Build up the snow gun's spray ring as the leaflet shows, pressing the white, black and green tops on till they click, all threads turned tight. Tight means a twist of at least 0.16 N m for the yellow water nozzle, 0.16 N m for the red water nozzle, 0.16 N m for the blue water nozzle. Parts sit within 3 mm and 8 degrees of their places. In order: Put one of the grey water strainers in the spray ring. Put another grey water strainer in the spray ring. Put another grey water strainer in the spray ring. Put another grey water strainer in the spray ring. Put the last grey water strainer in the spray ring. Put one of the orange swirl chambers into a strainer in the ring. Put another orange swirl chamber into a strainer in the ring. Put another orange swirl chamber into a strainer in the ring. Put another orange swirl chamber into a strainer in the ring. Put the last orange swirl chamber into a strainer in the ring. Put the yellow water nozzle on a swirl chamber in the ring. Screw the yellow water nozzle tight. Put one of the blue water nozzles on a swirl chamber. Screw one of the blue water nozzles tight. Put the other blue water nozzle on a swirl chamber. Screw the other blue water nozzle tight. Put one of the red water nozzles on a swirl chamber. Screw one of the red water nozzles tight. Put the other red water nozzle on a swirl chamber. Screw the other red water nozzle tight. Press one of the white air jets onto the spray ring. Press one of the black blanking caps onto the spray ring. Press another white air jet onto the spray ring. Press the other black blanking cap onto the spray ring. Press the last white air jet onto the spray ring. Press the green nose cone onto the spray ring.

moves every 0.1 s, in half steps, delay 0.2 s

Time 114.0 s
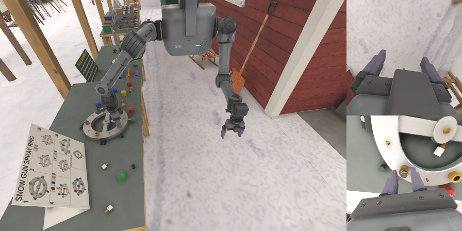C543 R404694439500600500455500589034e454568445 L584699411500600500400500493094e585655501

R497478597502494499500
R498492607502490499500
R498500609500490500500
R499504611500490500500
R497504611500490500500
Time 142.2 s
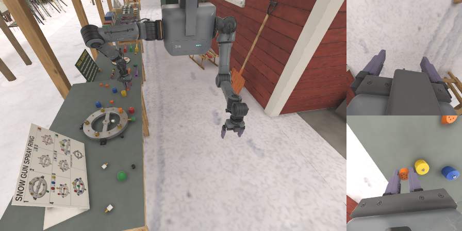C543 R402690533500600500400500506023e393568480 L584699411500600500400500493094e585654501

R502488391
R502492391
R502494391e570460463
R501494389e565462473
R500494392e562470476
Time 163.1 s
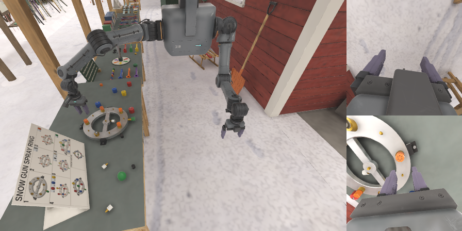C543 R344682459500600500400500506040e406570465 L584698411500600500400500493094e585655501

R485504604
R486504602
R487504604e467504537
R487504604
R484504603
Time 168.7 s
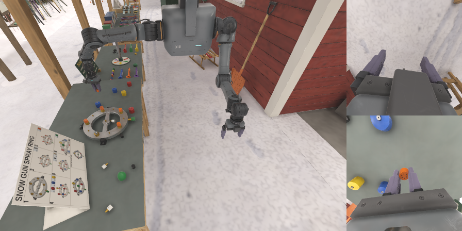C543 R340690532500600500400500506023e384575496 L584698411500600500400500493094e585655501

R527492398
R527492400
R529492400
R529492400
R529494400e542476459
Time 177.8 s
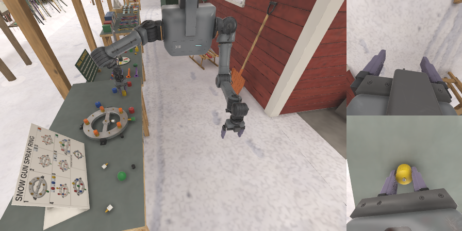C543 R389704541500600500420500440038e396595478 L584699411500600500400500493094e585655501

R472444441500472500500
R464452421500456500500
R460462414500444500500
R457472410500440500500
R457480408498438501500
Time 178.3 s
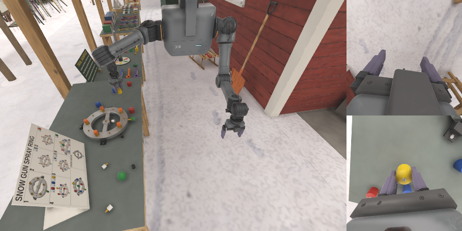C543 R383690529500600501434500425038e406589466 L584698411500600500400500493094e585655501

R456484407499438498500
R456486407500438500500
R456490407498438501500e524472483
R456492407498438501500e512468490
R452492408500440500500e512486492
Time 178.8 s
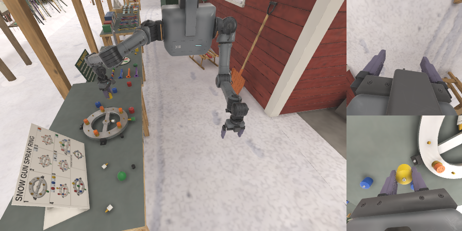C543 R371684503500600500488501401038e419586456 L584698411500600500400500493094e585655501

R454494407500438500500e509500495
R456494407500438500500
R456496407500440500500
R456498407498438501500
R455500409498438501500
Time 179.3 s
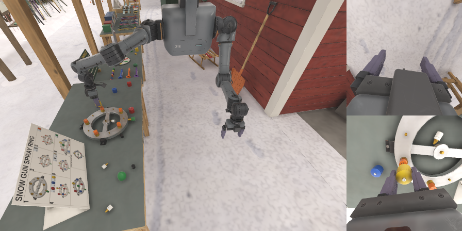C543 R359682477500600501546500411038e421583454 L584698411500600500400500493094e585654501

R458504414498442501500
R465508423498446501500
R475516443498460501500
R484520465498476501500
R492514486500488500500
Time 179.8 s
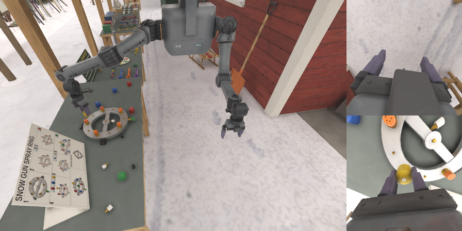C543 R348683453500600500587500450038e416587458 L584698411500600500400500493094e585654501

hold
hold
hold
R499502498
R498506499
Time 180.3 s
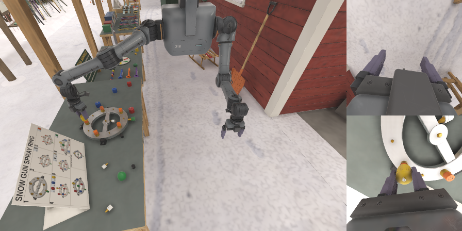C543 R346685448500600500592500461038e412590461 L584698411500600500400500493094e585654501

R498512501
R501516502
R500518500
R499518498
R500518500
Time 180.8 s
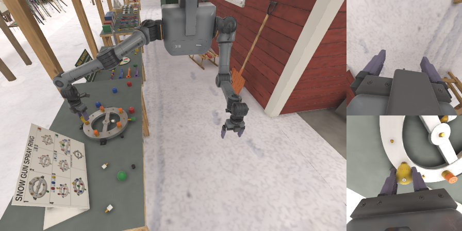C543 R346688448501600500592500461038e412591462 L584699411500600500400500493094e585654501

R500518500
R500516500
R500512500
hold
hold
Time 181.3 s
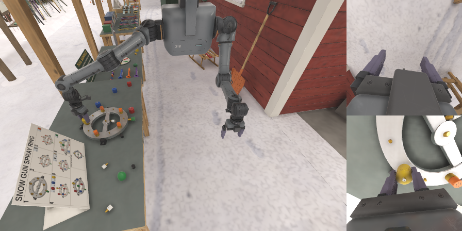C543 R346693448500600500592500461038e411594463 L584699411500600500400500493094e585654501

R499502498501548502500e496484495
R499502498501594502500
R499502498499610502500
R499502498499612502500
R499502498500612500500e486466508
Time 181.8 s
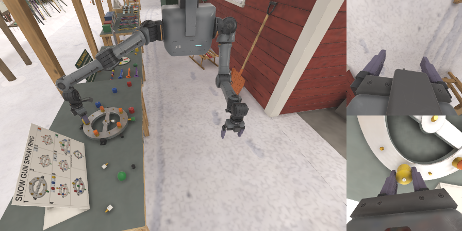C543 R346693448500600500566500425038e410592463 L583699411500600500400500493094e585655501

R499502498500612500500
R499502498499612502500
R499502498499614502500
R499502498500612500500e493492506
R499502498500612500500e497502503
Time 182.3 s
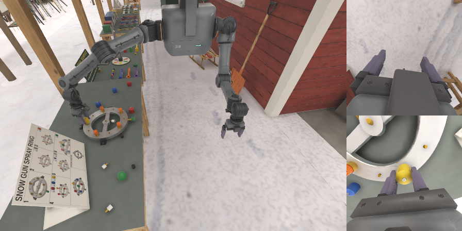C543 R346693448500600500466500406038e407583464 L584699411500600500400500493094e585655501

R499502498501612502500e502500499
R499502498501612502500e499500498
R499502498500612500500e499500502
R499502498501612502500e502500499
R499502498501612502500e504502499
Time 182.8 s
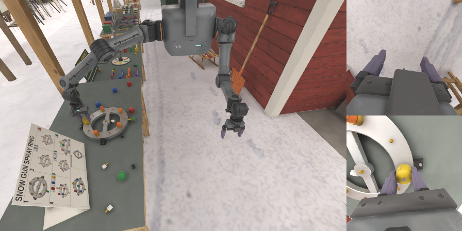C543 R346694448501600500400501495038e406581465 L584699411500600500400500493094e585655501

R499502498501612502500e502502499
R499502498501612502500e500498500
R499502498501610502500e499500498
R499502498501610502500e501502498
R499502498501612502500e501500498
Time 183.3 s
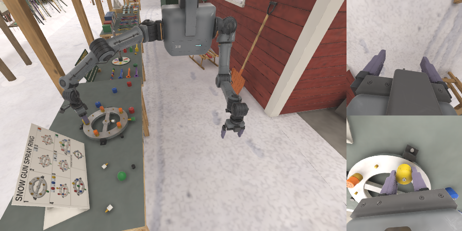C543 R346694448501600500438500579038e405581466 L584699411500600500400500493094e585655501

R499502498501612502500e503502497
R499502498501610502500e503504495
R499502498501610502500e501502496
R499502498502612501500e500500500
R499502498502612501500e496496501
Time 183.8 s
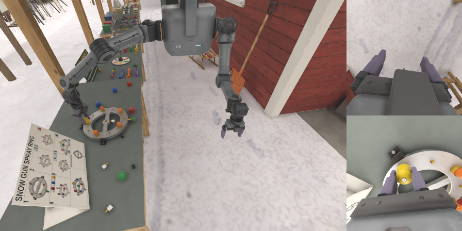C543 R346694448500600499548500588038e405581465 L584699411500600500400500493094e585655501

R499502498500604500500
R499502498500564500500
R499502498500522500500
hold
hold
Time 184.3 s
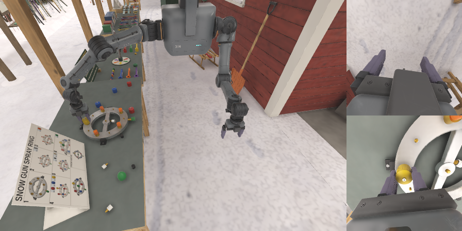C543 R346694448500600500594500535038e404578467 L584699411500600500400500493094e585654501

R499502498500498500511
hold
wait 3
R501500502500500500500
R501500502500474500500
R500500500500426500500
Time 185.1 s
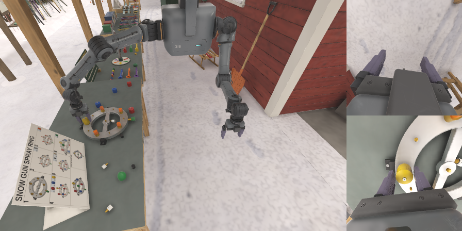C543 R345694448500600500594500535049e404578467 L584698411500600500400500493094e585654501

R500500500500392500500
R499500498500382500500
R500500500500382500500
R500500500500384500500
R500500500500384500500
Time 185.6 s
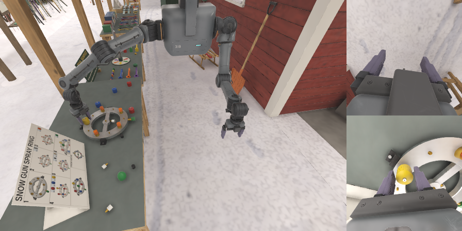C543 R345694448500600500548500588049e407584464 L584698411500600500400500493094e585654501

R500500500502384499500
R500500500502384499500
R500500500499382498500
R500500500499382498500
R500500500500384500500
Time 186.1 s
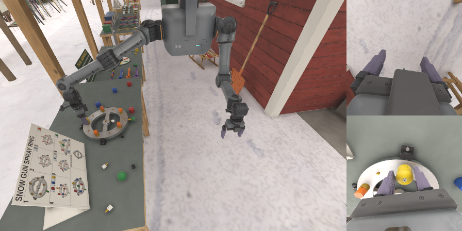C543 R346694448500600501442499581049e411593463 L584698411500600500400500493094e585654501

R500502500500384500500
R500502500500382500500
R498500501500384500500
R500500500499384498500
R500500500499382498500
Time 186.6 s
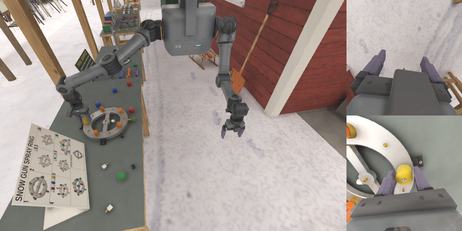C543 R346694448500600500402500483049e412601464 L584698411500600500400500493094e585654501

R500500500500382500500
R500500500500382500500
R500500500500384500500
R498500501500410500500
R500500500500458500500
